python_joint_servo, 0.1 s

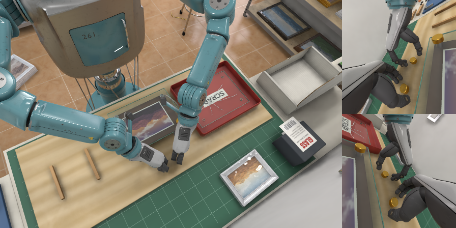R joints 104 18 -120 78 81 -30 33, 607 -45 32, 0 0 -100, 80 61 0, 43, tips 15 18 124, 24 76 126, 6 76 126. L joints 101 21 -115 78 80 -33 30, 608 53 31, 0 0 -100, -80 61 0, 43, tips 15 -18 124, 24 -76 125, 6 -76 125. Torso joints 287. Base. Camera 770 -123 768, -36 28 -89, 51 86 6
right.servo_j([1.823, 0.318, -2.097, 1.359, 1.417, -0.530, 0.579])
right.gripper.move(0.043)
right.move_thumb(0.015, 0.018, 0.124)
right.move_index(0.024, 0.076, 0.126)
right.move_middle(0.006, 0.076, 0.126)
left.servo_j([1.770, 0.362, -2.008, 1.359, 1.389, -0.579, 0.527])
left.gripper.move(0.043)
left.move_thumb(0.015, -0.018, 0.124)
left.move_index(0.024, -0.076, 0.125)
left.move_middle(0.006, -0.076, 0.125)
torso.move(0.287)
base.move(0.000, 0.000, 0.000)

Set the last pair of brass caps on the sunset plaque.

right.servo_j([1.807, 0.314, -2.099, 1.350, 1.403, -0.521, 0.585])
right.move_thumb(0.014, 0.018, 0.124)
right.move_middle(0.006, 0.075, 0.126)
left.servo_j([1.756, 0.360, -2.012, 1.355, 1.372, -0.570, 0.537])
left.move_thumb(0.015, -0.017, 0.124)
